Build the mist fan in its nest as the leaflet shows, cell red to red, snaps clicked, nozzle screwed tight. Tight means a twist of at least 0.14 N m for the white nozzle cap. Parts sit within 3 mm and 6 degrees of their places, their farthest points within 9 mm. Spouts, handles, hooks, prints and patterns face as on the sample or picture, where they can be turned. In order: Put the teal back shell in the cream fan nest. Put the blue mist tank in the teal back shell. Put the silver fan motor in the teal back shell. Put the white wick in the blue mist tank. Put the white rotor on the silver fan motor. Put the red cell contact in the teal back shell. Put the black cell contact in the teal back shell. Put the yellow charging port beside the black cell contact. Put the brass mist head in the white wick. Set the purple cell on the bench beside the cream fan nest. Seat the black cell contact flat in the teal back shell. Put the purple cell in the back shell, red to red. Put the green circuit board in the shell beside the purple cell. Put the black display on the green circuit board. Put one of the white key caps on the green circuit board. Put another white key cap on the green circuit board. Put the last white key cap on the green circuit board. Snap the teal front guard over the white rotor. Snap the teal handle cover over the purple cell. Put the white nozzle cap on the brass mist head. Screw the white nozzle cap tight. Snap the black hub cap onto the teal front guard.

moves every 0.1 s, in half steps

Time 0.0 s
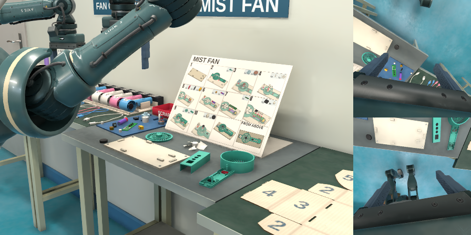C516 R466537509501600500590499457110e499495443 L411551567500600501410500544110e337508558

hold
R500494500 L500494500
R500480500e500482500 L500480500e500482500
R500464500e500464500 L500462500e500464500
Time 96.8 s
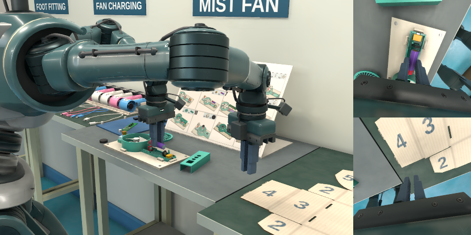C516 R541590456500600500552500415010e508517391 L484602534500600501429501430016e440520588

hold
L500516500
L500530500
L500528500
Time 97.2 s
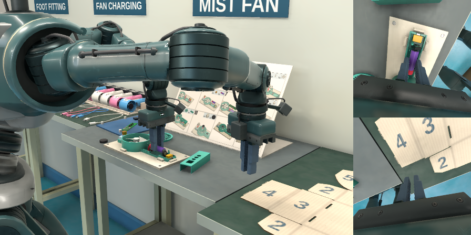C516 R541590456500600500552500415010e508517391 L484606534500600501429501430016e441522587

L500516502
L500508500
L500506500
hold
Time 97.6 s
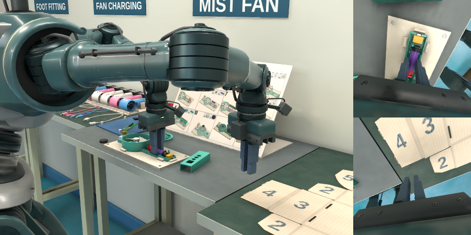C516 R541590456500600500552500415010e508517391 L484607534500600501429501430016e441523587

hold
hold
L500486500
L504470504
L519450515
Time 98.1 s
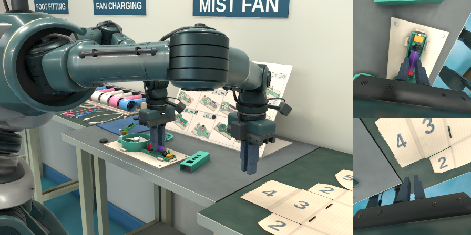C516 R541590456500600500552500415010e508517391 L485603534500600501429501430016e441522588

L533446531
L554462548
L566488560
L568516560e510514492
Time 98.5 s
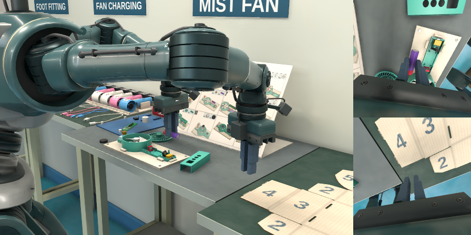C516 R541590456500600500552500415010e508517391 L497597545500600501429500430016e440519588

L558534550e514520488
L535540531
L516538513
L504532504
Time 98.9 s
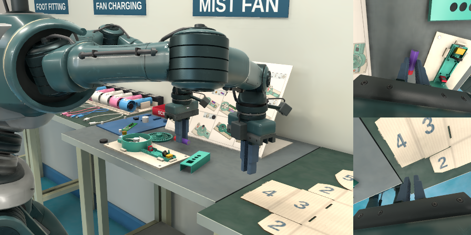C516 R541590456500600500552500415010e508518391 L504605551500600501429500430016e442524586

L500526500
L500522500
L500516500
L500510500
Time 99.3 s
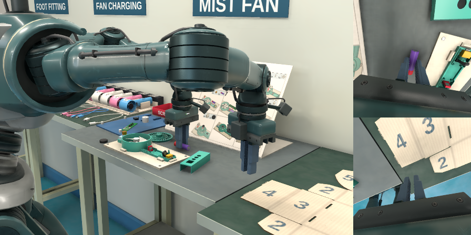C516 R541590456500600500552500415010e508518391 L504609551500600501429501430016e443527585

L500508500
hold
hold
hold
L498500498500500500512
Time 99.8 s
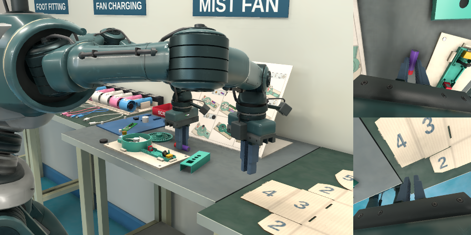C516 R541590456500600500552500415010e508518391 L504610551500600501429501430016e443527585

hold
L500500500
hold
hold
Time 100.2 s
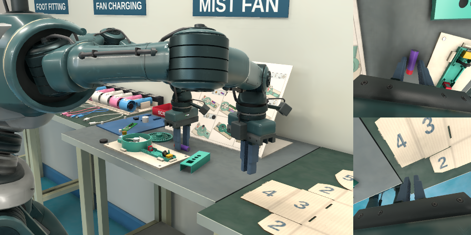C516 R541590456500600500552500415010e508518391 L504610551500600501429501430028e443527585

hold
L500492500500500500505
L500478500
L494462490
L485446476
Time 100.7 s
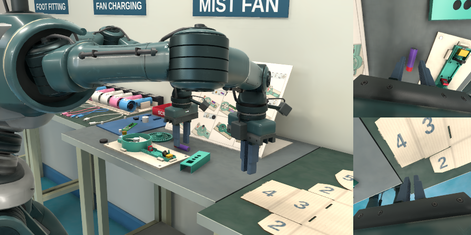C516 R541590456500600500552500415010e508518391 L503606550500600501429501430033e443525586

L473450457
L460468435
L453488426498500500500
L453502426
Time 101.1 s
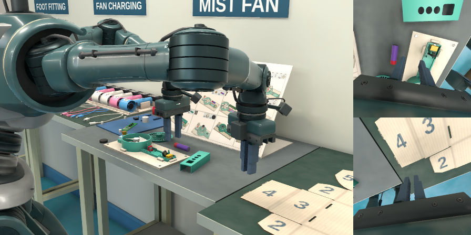C516 R541590456500600500552500415010e508518391 L495598538501600501429501430033e442520586

L462514441
L477522463
L489518482
L496510494
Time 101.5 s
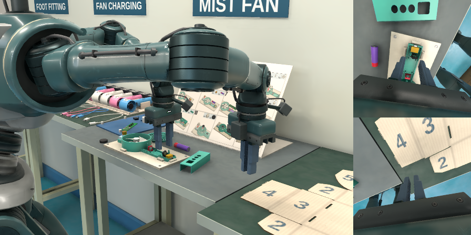C516 R541590456500600500552500415010e508518391 L490602529500600500429501430033e445521583

L500502500
hold
hold
hold
L498502498510500490488e506482492
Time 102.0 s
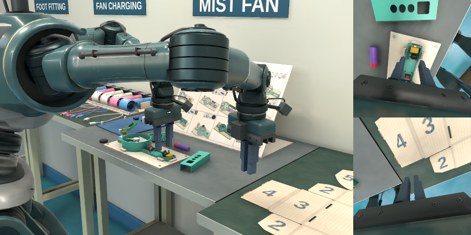C516 R541590456500600500552500415010e508518391 L490602529500600500429500430033e445521583

L498502496521500479500
L496502494525502477500
L496504496523500477500
L496504498523500475500
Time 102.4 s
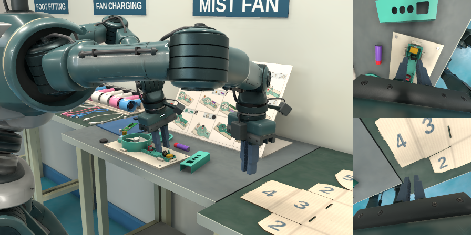C516 R541590456500600500552500415010e508517391 L489603528516597516430523432021e448516578

L498502496521500477500
L498502498514500486500
hold
hold
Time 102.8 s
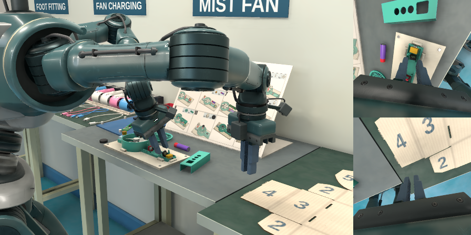C516 R541590456500600500552500415010e508517391 L488603527527593526434538435021e451515574

hold
L502504500
L502508502
L502510502
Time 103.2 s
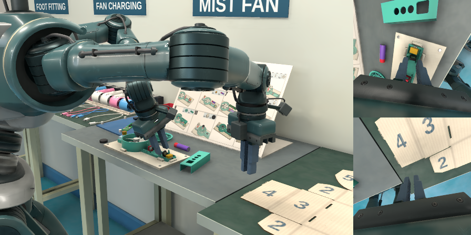C516 R541590456500600500552500415010e508517391 L489604528527593526434538435021e451516574

L504510502
L502506502
hold
hold
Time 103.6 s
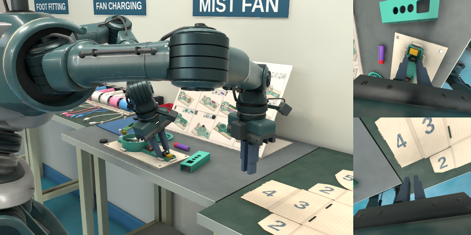C516 R541590456500600500552500415010e508517391 L489605528527593526434538435021e451517574

L500500500500500500479
hold
hold
hold
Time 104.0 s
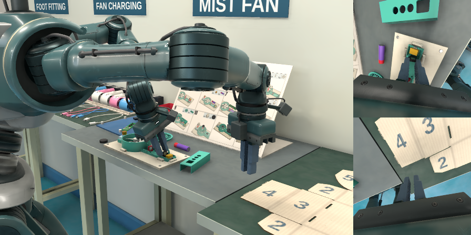C516 R541590456500600500552500415010e508517391 L489605528527593526434538435014e451517574

hold
hold
L502498502490500510500
L502494502481500521500
L502492502477500525500
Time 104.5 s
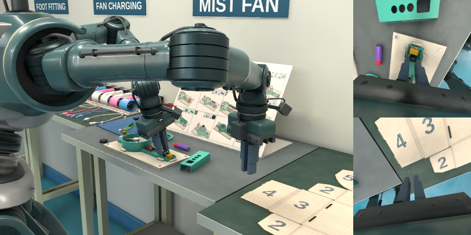C516 R541590456500600500552500415010e508517391 L489605528517597517430524432014e449517577

L502492502477500523500
L502492502477500523500
L502494500479500521500
L500496500486500514500
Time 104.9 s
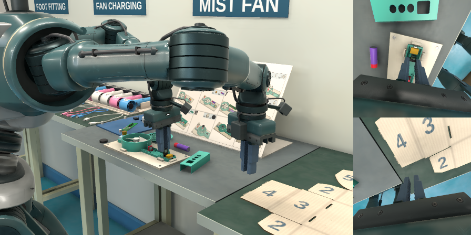C516 R541590456500600500552500415010e508517391 L490603528503600503428504430014e446520582

hold
L500500500
hold
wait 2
L500502500
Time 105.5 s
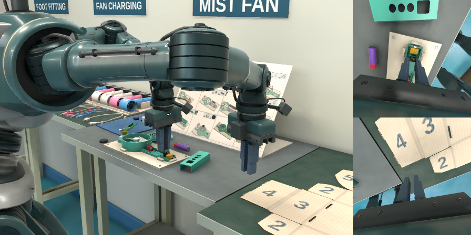C516 R541590456500600500552500415010e508517391 L490603528500600501428501430014e446521582

L502506500
L502510500
L500510500
L498510500
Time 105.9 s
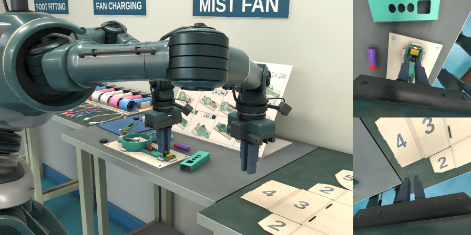C516 R541590456500600500552500415010e508517391 L490604528501600501428501430014e446521582

L498514500498500500500
L496520502
L496524502
L494528502
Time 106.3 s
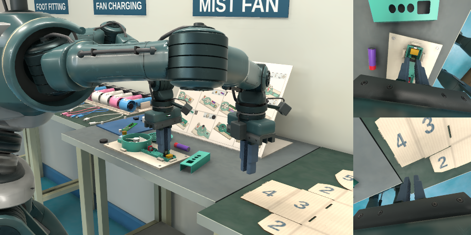C516 R541590456500600500552500415010e508517391 L490605528502600500428501430014e445522583

L494530502
hold
hold
L496514500
L498500500e508492490
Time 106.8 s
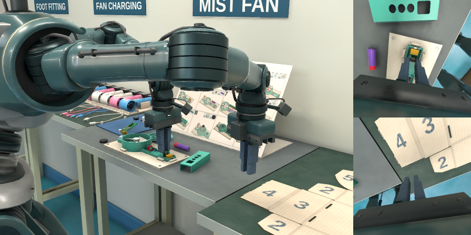C516 R541590456500600500552500415010e508517391 L490604528501600500428501430014e445522583

L498496500
hold
L498498500
hold
hold
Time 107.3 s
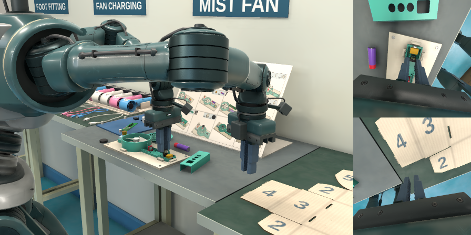C516 R541590456500600500552500415010e508518391 L490604528501600500428500430014e445520582

L500502500
L500504500
L500506500
L500506500
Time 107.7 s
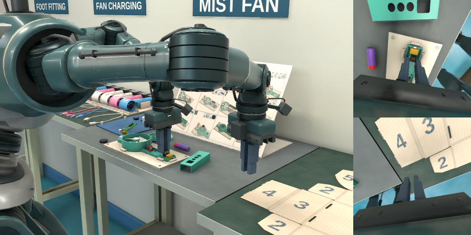C516 R541590456500600500552500415010e508518391 L490605528501600500428500430014e446521582

L500504500
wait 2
L500504500
L500508500
L498512500
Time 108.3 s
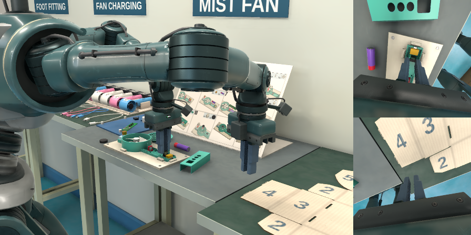C516 R541590456500600500552500415010e508518391 L490605528501600500428500430014e446521582

L496514502
L496518502
L494522502
hold
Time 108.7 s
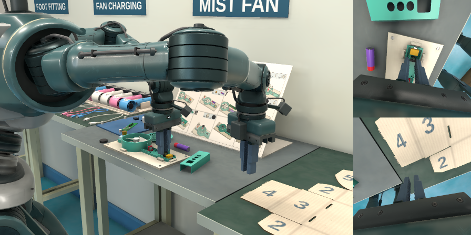C516 R541590456500600500552500415010e508517391 L490606528501600500428501430014e445522582

hold
L496512502
L498504500502500502510
L500502500502500502509
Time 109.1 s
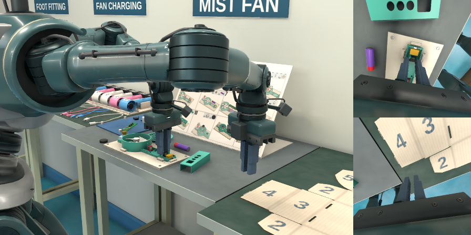C516 R541590456500600499552500415010e508518391 L489606528501600500428501430021e445522582

L500500500
hold
hold
L500498500
L502494502
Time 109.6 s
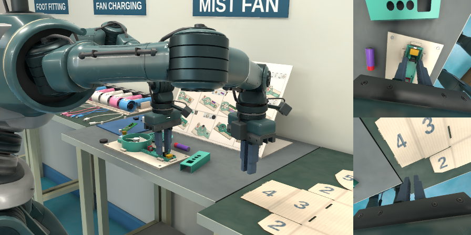C516 R541590456500600500552500415010e508518391 L489606528501600500428501430023e446522582

L504480506
L510466514
L527466543
L546478572500500500505
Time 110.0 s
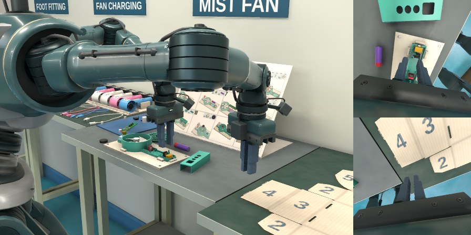C516 R541590456500600500552500415010e508518391 L491601531501600500428501430023e444519584

L555496588
L553512584
L538526561
L521532531
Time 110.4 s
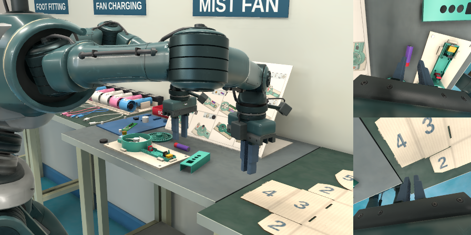C516 R541590456500600500552500415010e508518391 L503602550500600500428500430028e442522586

L506522510
L502508502
hold
hold
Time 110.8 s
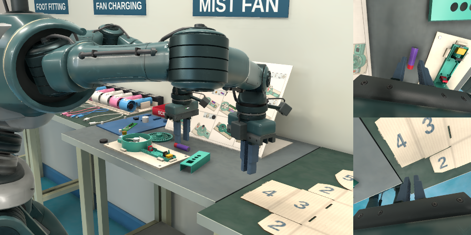C516 R541590456500600500552500415010e508518391 L504605551501600500428501430028e442524586

L500514498
L500526498
L498528500
L500520502500498500500
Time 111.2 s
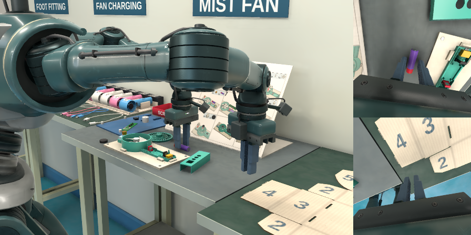C516 R541590456500600500552500415010e508518391 L504609551501600500428501430028e443526586

L500510500
hold
hold
L500500500500500500484
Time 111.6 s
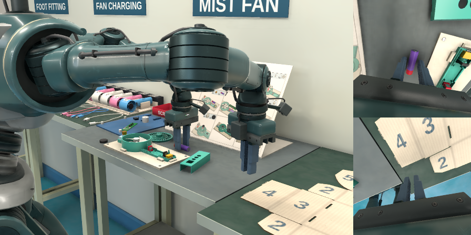C516 R541590456500600500552500415010e508518391 L504610551501600500429501430028e443527585

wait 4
L500500500500500500495
hold
hold
L498482498
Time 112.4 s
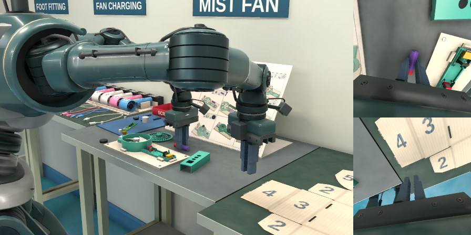C516 R541590456500600500552500415010e508518391 L504610551501600500429501430016e443527585

L492462494
L471452475e488462510
L448454452e486456510
L432472438
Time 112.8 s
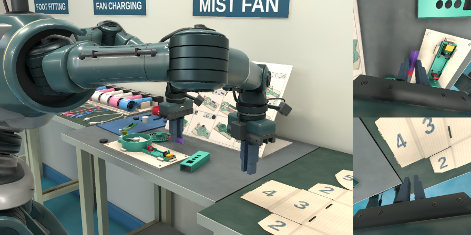C516 R541590456500600500552500415010e508518391 L498601545501600500429501430016e441520587

L426492436500502502500
L440506448
L463510465
L481506481
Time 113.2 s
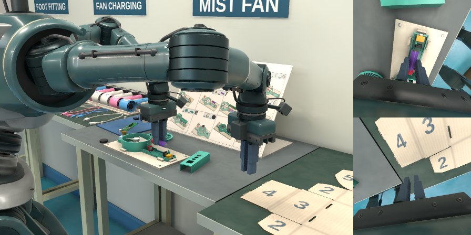C516 R541590456500600500552500415010e508518391 L486601535501600501428501430016e440518588

L494502494
L500500500
hold
L500502500
L500508500
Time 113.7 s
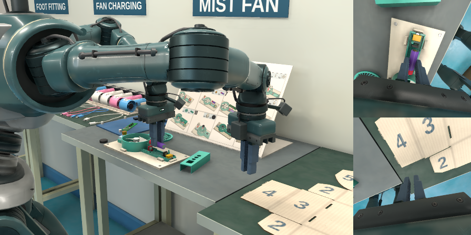C516 R541590456500600500552500415010e508518391 L484601534500600500428501430016e440518587

L500516500
L502520500
L500520500
L500516500
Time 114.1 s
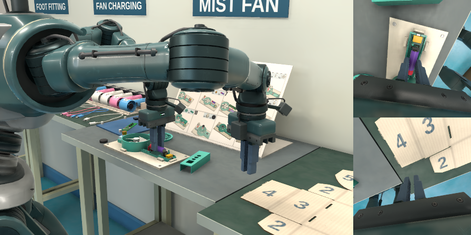C516 R541590456500600500552500415010e508518391 L485605534500600500428500430016e441521587

L500512500
L500508500
L500506500
L500504500
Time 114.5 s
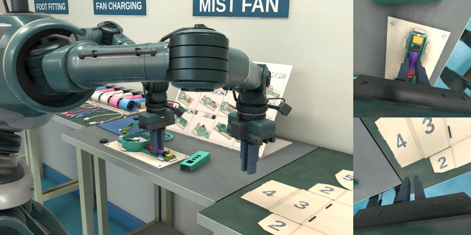C516 R541590456500600500552500415010e508518391 L485607534500600500428501430016e441522587

hold
L500502500
hold
L500502500500500500510
L500502500500500500509
hold
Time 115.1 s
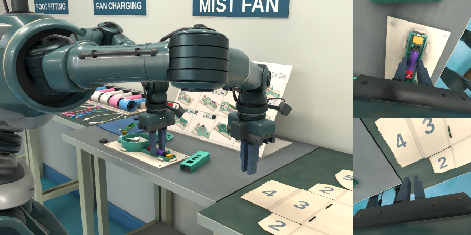C516 R541590456500600500552500415010e508518391 L484608534500600501428501430025e441522587

hold
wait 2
L500496500500498500500
L500484502500494500500
L498470506500488500500
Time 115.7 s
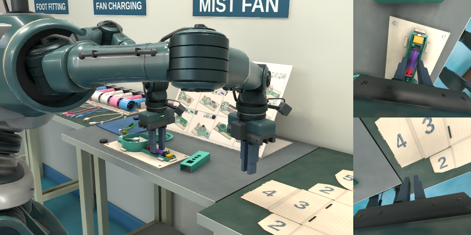C516 R541590456500600500552500415010e508518391 L485605534500600500430501428025e441521587

L493464518500476500500
L487464530500468500512
L483468539500464500500
L481476545500462500500e461478529
